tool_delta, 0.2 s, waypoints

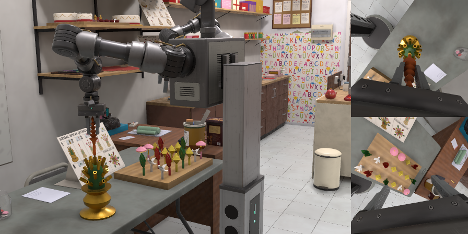R -79 271 2333, -15 94 29, -26 -32 91, 110. L -361 394 1742, 1 100 0, -100 1 4, 27. Base. Camera 769, 0 19 98, 100 2 0

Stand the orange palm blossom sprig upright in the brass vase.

R500500500500500500500 L500500511500500500473 B500500501
